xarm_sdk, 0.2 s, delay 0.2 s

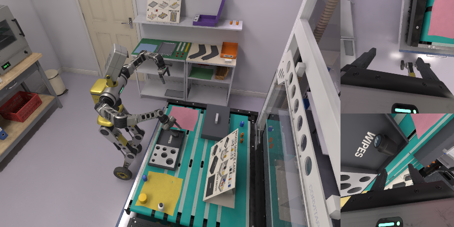R 605 -202 101, 65 -4 -76, 45 82 36, 58. L 404 321 181, 26 0 -97, -16 -99 -5, 110. Base. Camera 826 -1231 1370, -18 68 -71, 98 21 -4
right.set_servo_cartesian([604.8, -202.0, 100.7, 154.8, 33.4, 136.3])
right.set_gripper_position(445)
left.set_servo_cartesian([404.5, 320.7, 181.1, -177.1, -14.9, -10.2])
left.set_gripper_position(850)
base.move(0.0, 0.0, 0.0)

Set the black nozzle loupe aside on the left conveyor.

right.set_servo_cartesian([582.8, -179.1, 87.1, 178.8, 42.0, 174.6])
left.set_servo_cartesian([404.5, 320.3, 181.0, -177.1, -14.9, -10.2])
base.move(-0.2, 0.0, 0.0)
